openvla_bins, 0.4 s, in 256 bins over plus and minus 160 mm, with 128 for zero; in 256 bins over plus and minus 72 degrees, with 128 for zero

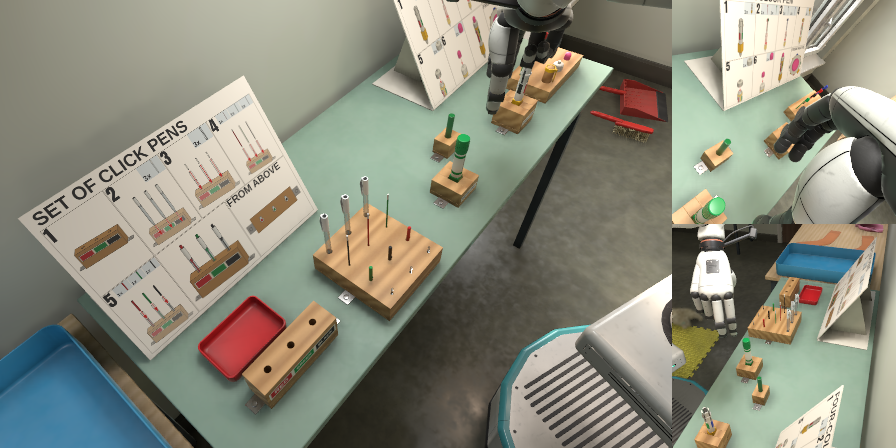R 278 -241 797, 4 62 78, 31 -75 58, 78, tips 22 15 177, 34 113 178, 9 115 178, -14 57 94, -30 56 85. Camera 733, -5 -63 -78

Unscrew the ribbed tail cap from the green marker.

99 150 139 129 153 160 93 128 138 128 128 120 128 128 121 128 128 128 128 128 128 128
